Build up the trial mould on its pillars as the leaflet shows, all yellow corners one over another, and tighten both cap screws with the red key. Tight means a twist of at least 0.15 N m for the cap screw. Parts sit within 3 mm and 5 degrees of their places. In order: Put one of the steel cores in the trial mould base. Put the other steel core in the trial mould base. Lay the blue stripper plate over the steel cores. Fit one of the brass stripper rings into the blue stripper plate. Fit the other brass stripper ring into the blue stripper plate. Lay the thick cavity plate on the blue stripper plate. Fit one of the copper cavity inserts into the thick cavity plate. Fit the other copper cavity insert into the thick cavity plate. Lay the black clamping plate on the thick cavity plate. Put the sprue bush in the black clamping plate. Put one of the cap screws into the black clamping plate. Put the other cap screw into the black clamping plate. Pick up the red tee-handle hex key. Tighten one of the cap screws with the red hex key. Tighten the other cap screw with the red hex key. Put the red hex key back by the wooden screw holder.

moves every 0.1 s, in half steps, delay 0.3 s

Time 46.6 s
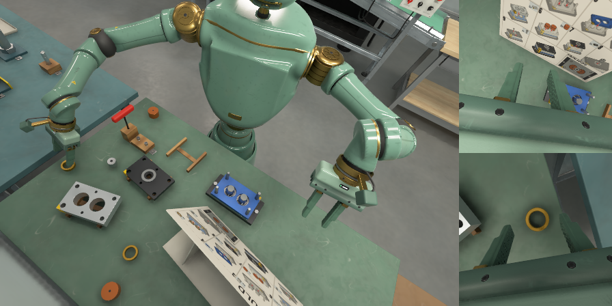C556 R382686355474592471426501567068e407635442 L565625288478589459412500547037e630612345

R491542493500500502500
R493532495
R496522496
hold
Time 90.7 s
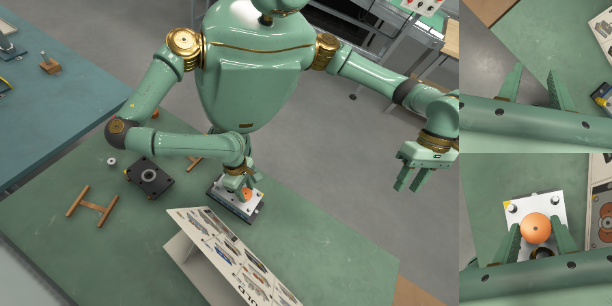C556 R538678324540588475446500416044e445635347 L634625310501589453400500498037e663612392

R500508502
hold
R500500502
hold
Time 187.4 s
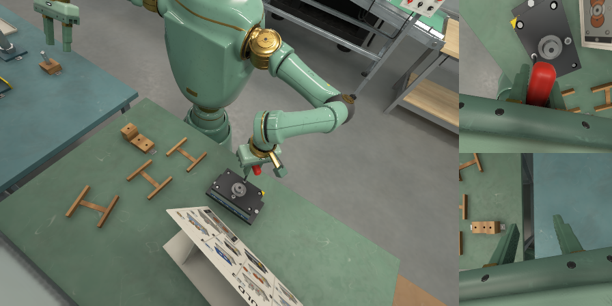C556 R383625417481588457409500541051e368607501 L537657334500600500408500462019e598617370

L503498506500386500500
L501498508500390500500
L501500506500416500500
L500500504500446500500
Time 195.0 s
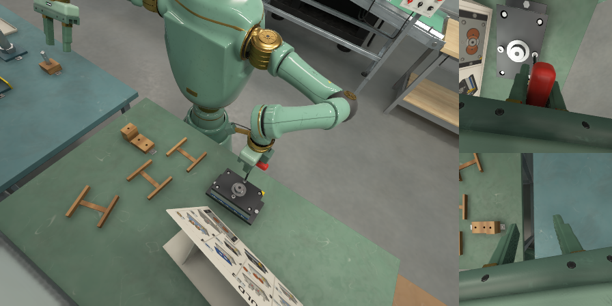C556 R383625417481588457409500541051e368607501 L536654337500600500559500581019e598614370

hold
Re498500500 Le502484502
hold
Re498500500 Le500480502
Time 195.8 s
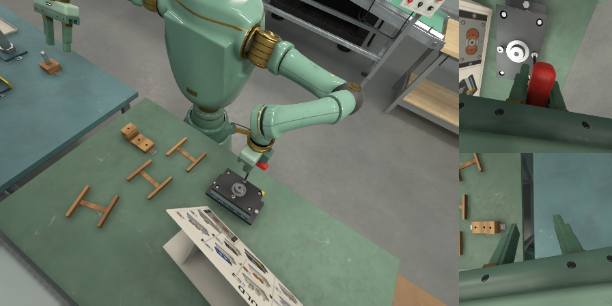C556 R383625417481588457409500541051e368607501 L536655337500600500559500581019e599607371

L500500502e498474504
Le500480504
hold
hold
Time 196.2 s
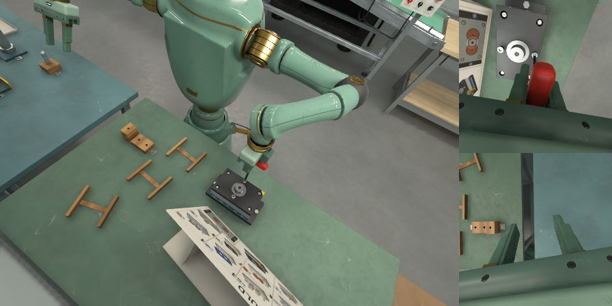C556 R383625417481588457409500541051e368607501 L536655337500600500559500581019e599602372

hold
L500492498500484500500
L498484496500464500500e500510496
L497480492500436500500e497518492
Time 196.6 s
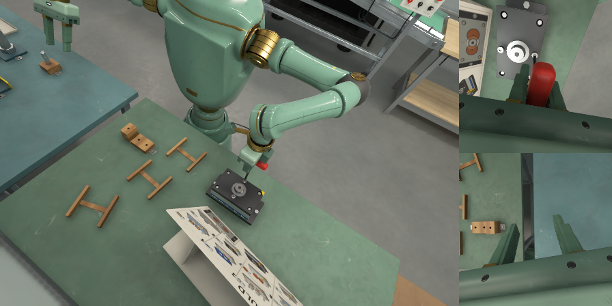C556 R383625417481588457409500541051e368607501 L536655337500600500559500581019e599600372

L497482490500416500500
L495482488500404500500
L493480489500402500500
L493480489500400500500
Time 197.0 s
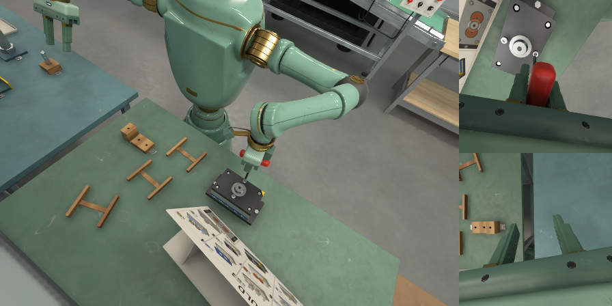C556 R383625417481588457409500541051e368607501 L535652336500600500537500593019e598602371

L495482488498400498500
L495486488500398498500
L493490487500400500500e489492493
L493494485498400500500e489492493
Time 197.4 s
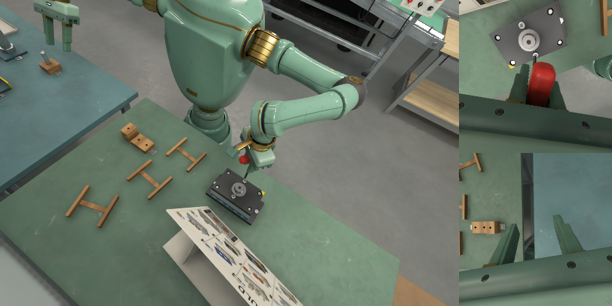C556 R383625417481588457409500541051e368607501 L534648333499600500458500591019e596601370

L493496485498400500500e489494493
L493498487500400500500
L493498487500400500500
L493500485500400498500
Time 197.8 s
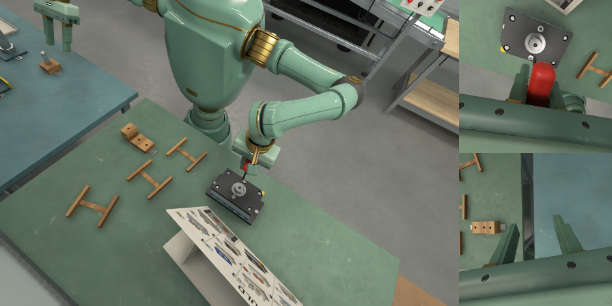C556 R383625417481588457409500541051e368607501 L532646330500600499408500539019e594600368

L493502485500400500500
L493504487498400500500
L493506489498400500500
L495508488500400500500
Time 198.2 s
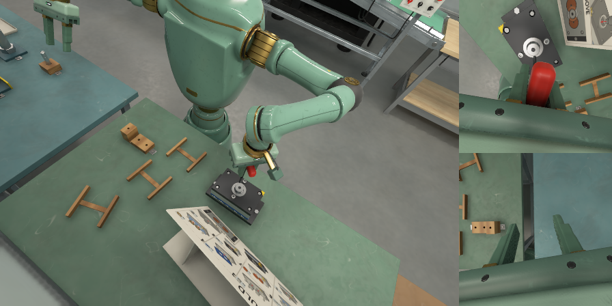C556 R383625417481588457409500541051e368607501 L530646327500600500406500467019e591600366

L495510488500398500500e489500493
L495510488500400500500
L495510488500400500500
L495512490500406500500
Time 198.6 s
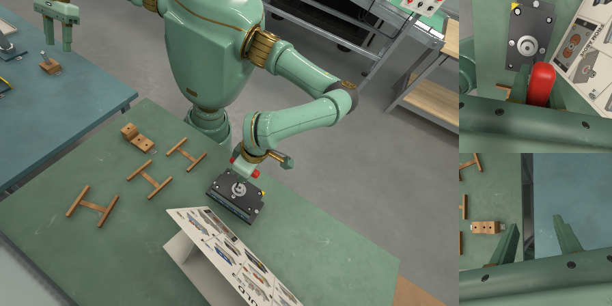C556 R383625417481588457409500541051e368607501 L529648324500600500444500417019e589601364

L495512490500414500500
L495518494500442500500
L498522498500470500500
L500514500498488500500
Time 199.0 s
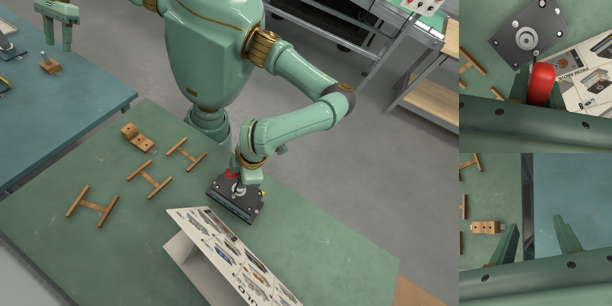C556 R383625417481588457409500541051e368607501 L528650322500600500512500401019e587602363

hold
hold
hold
hold
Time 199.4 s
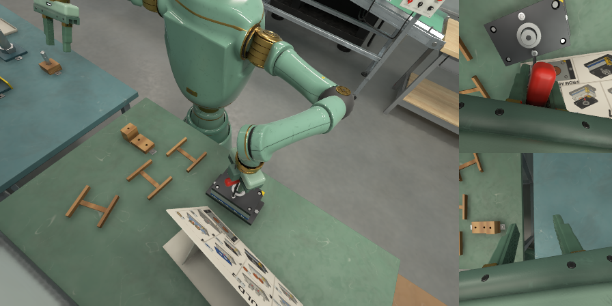C556 R383625417481588457409500541051e368607501 L527654321500600500540500408019e587604362

L502502502500508500500
L504504504500516500500
L504506504500518500500
L504504504500518500500
hold
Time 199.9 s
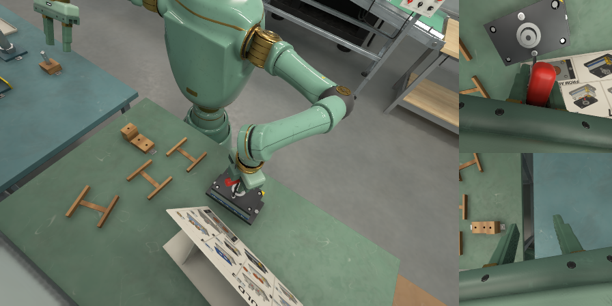C556 R383625417481588457409500541051e368607501 L527654321500600500539500408019e587604362

hold
hold
L500500502
L500506502
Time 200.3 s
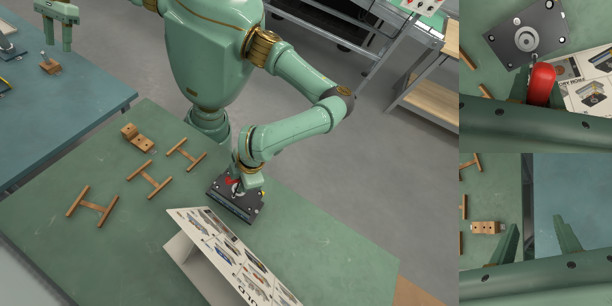C556 R383625417481588457409500541051e368607501 L528655321500600500528500404019e588605363

L500510502
L500510502
L500508502
hold
hold
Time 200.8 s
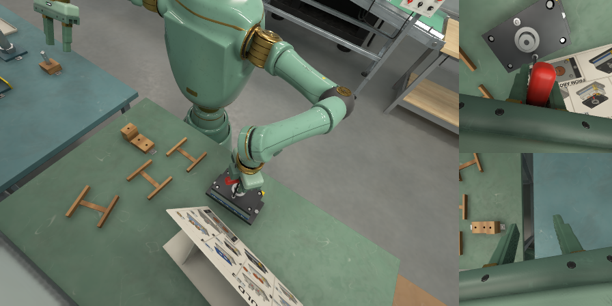C556 R383625417481588457409500541051e368607501 L528657322500600500528500404019e588605363

L500500500502520500500
L502500498502544500500
L502500498502574500500
L500500496500600500500e498490498
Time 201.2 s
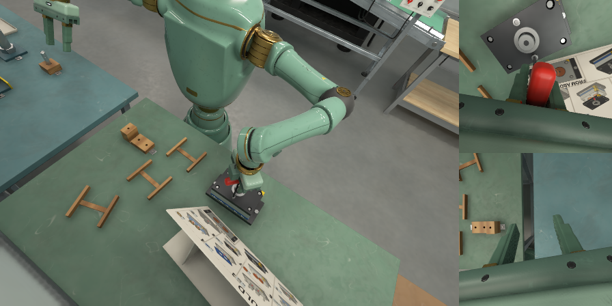C556 R383625417481588457409500541051e368607501 L528658322500600499528499404019e588605363

L500500496500610500500
L498500496500614500500
L496500496500614500500
L496500496500616500500
